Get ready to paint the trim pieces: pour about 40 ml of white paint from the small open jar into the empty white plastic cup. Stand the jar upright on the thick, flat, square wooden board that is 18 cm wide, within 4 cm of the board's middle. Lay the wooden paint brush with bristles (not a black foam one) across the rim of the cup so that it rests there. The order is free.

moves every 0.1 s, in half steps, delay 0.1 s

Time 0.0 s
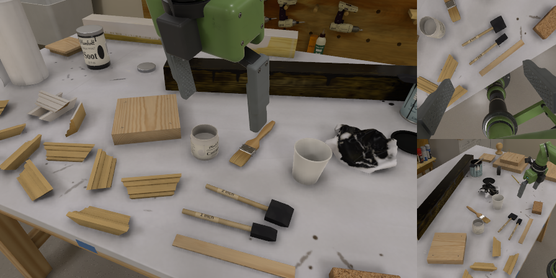C540 R503552325517597517575499434104

hold
R499506509500498500500
R496518522502492499500
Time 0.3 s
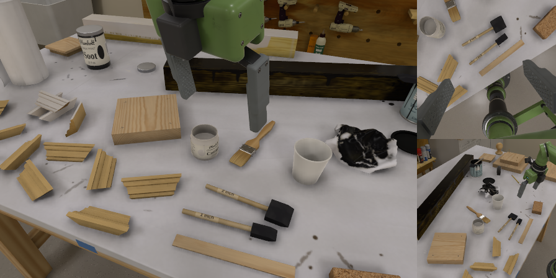C540 R503552325517597517575499434104

R496532541502486499500
R495546560504480499500
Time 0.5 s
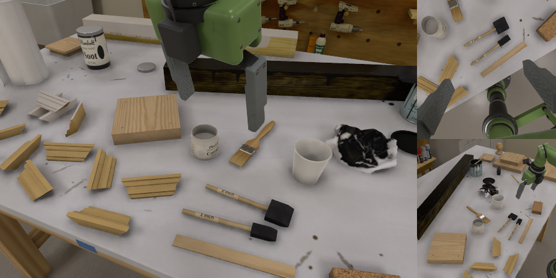C540 R503554328516597519577499436104

R494556575504474499500
R490562583504472499500
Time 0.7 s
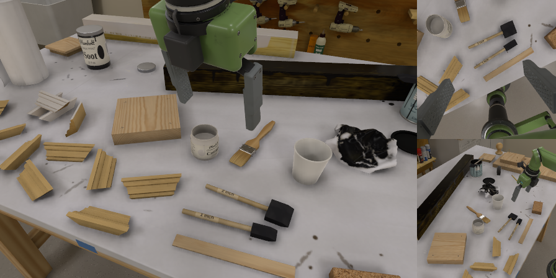C540 R503559334515597521582500442104

R489566585506470498500
R489566585506470498500
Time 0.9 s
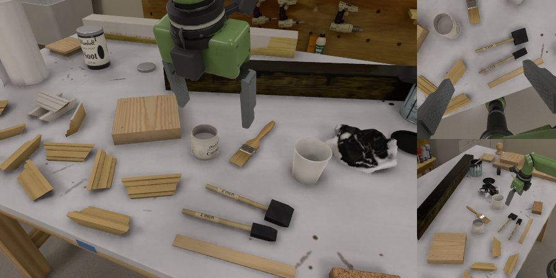C540 R502566343513596523587500451104

R491566586506470500500
R491566586506470500500
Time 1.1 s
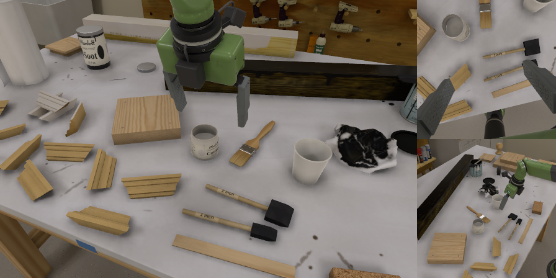C540 R501573351511596526592500460104

R491564586506470498500
R489566587506470498500
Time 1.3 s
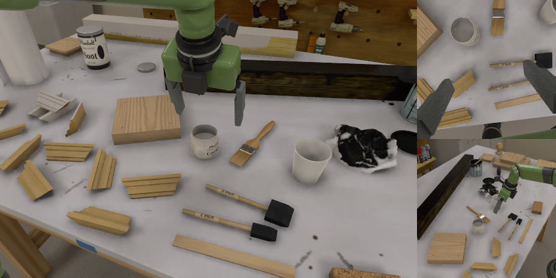C540 R500579360508596528595501470104

R489566585506470498500
R492570582506472498500
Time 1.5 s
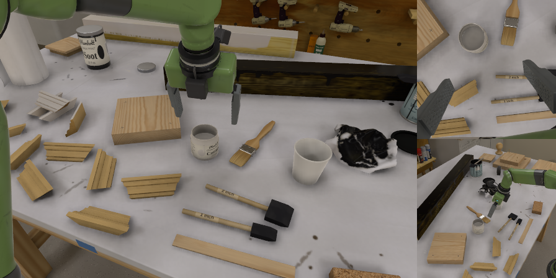C540 R499586369506595530598501480104

R493572573506476498500
R496572562504484499500
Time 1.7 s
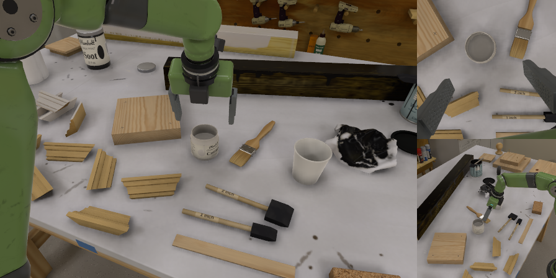C540 R498593377503595532599500489104

R497564545504490499500
R500550527
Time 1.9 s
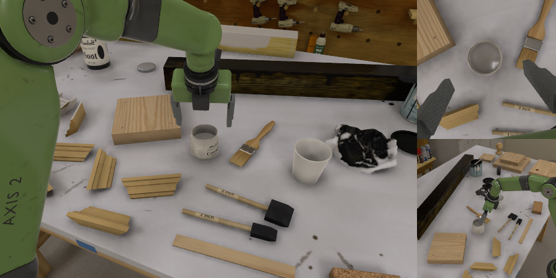C540 R497600382502594533600500494104

R500530513
R502512506
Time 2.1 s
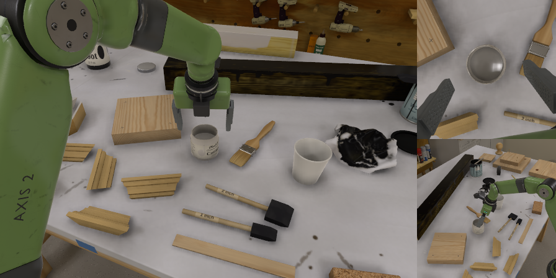C540 R497605385502594534600500495104

R501502502
hold
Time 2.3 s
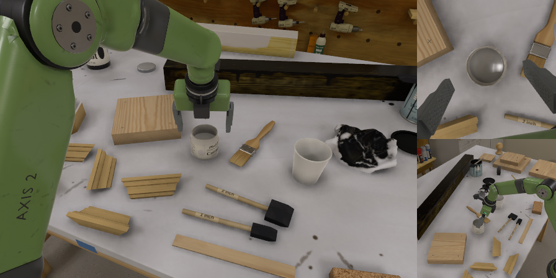C540 R497606385502594534600500495104

hold
R499514504
R499532511
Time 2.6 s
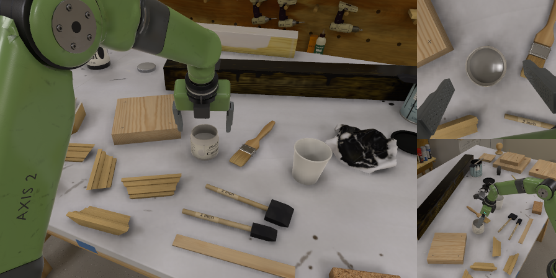C540 R498606385502594534600500495104

R499552517
R500562521
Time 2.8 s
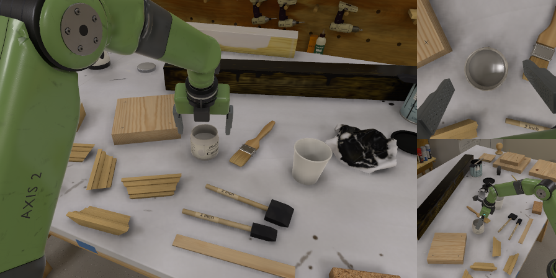C540 R497610387502594534600500495104

R501560523
R502552520
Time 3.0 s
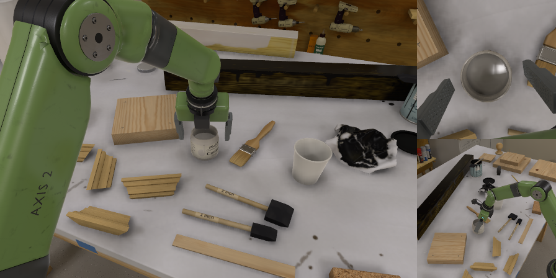C540 R497616389502594534600500495104

R500540515
R501528510
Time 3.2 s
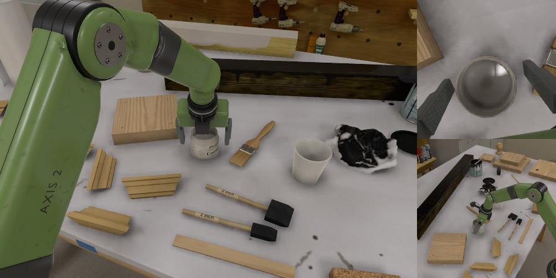C540 R498621391502594534600500495104

R500514506
hold
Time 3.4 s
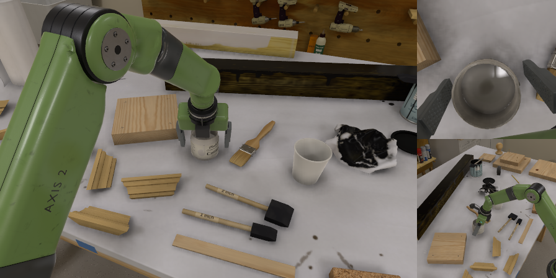C540 R498624392502594534600500495104

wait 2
R499500498500500500460
R500500500500500500460
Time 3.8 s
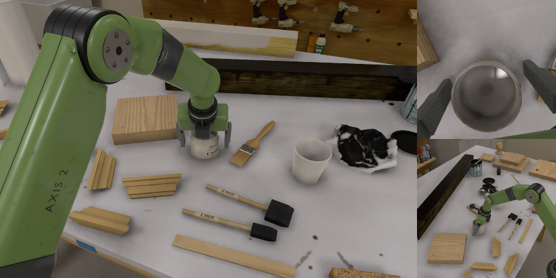C540 R498624392502594534600500495104

R500500500500500500460
R500500500500500500460
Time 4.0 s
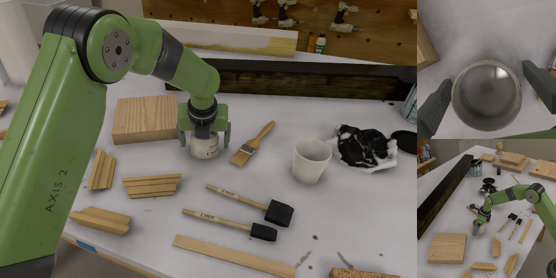C540 R498624392502594534600500495097

R500502500500500500460
R500500500500500500460
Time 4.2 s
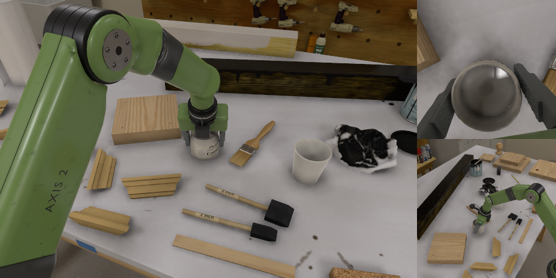C540 R498624392502594534600500495070

R500500500500500500490
R500500500500500500490
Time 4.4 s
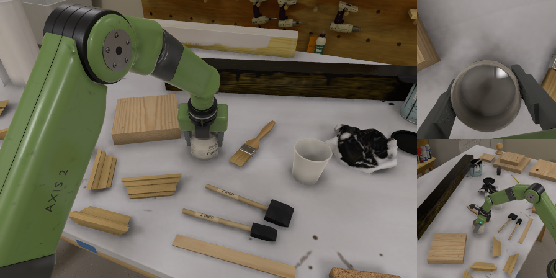C540 R498624392502594534600500495070

R500500500500500500490
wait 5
R500478500
R502452501502502499500
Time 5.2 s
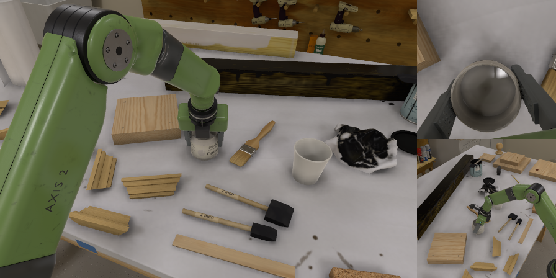C540 R498624392502594534600500495070

R509420501508502500500
R521404500512504498500
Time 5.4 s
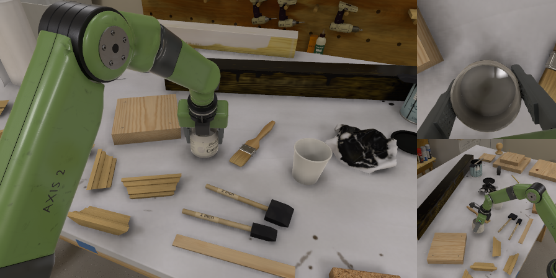C540 R498620392502594535600500495070

R551410497516506499500
R583430491518508499500
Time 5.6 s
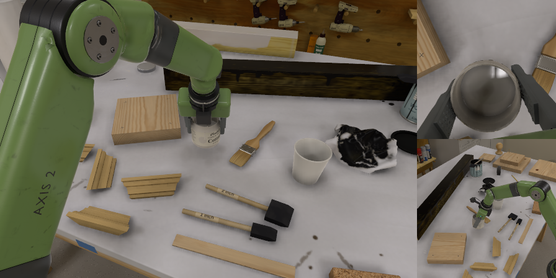C540 R499611392503592539600500494070

R605452487520508498500
R610464485520506496500
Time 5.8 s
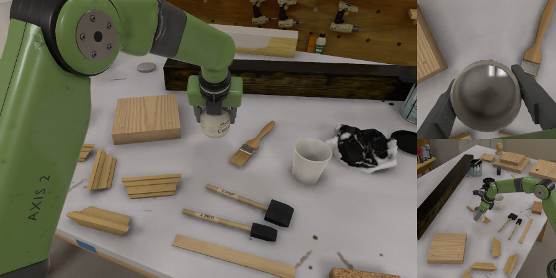C540 R507603391504590544600500491070

R616472483520506496500
R616474483518508497500
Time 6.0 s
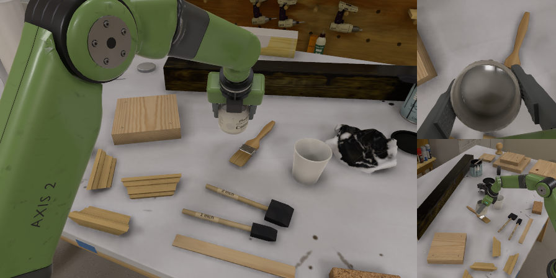C540 R518599389506586550599500489070

R614472484518508497500
R614472484520508496500
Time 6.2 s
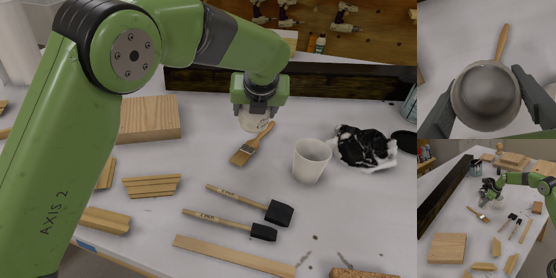C540 R530597388508583555599499486070

R614472484520508498500
R612476484520506498500
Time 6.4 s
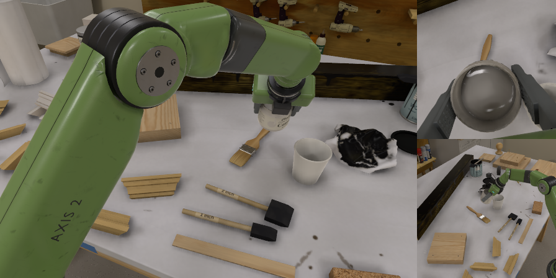C540 R541594386510579560599499484070

R589486489524504497500
R561498494527504494500
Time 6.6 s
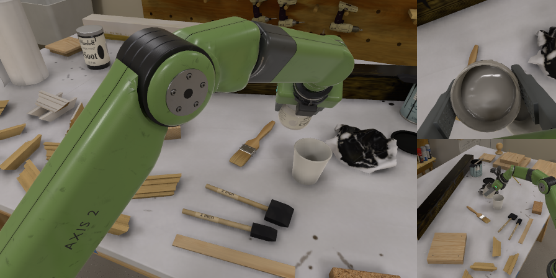C540 R553591384512575566598500482070

R532508501529504493500
R513514502527502494500
